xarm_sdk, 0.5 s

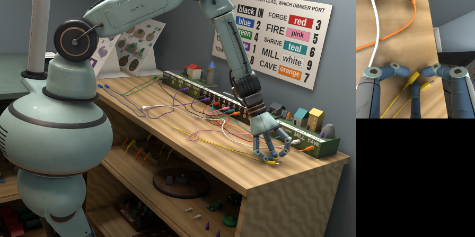R 510 -366 11, 22 -53 -82, -63 -71 29, 27, tips 0 -22 133, 18 11 133, -18 11 133. Base. Camera -437 -1158 539, 54 77 -34, 84 -54 11
arm.set_servo_cartesian([510.2, -365.7, 11.4, 160.2, -29.5, -31.6])
arm.set_gripper_position(163)
arm.move_thumb(0.0, -22.0, 133.0)
arm.move_index(18.3, 10.9, 132.7)
arm.move_middle(-18.5, 11.0, 132.5)
base.move(0.0, 0.0, 0.0)

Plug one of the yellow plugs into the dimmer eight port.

arm.set_servo_cartesian([505.1, -363.5, 5.7, 160.3, -29.7, -30.3])
arm.set_gripper_position(164)
arm.move_thumb(0.0, -22.1, 133.0)
arm.move_index(18.1, 10.3, 132.8)
arm.move_middle(-18.1, 10.7, 132.7)
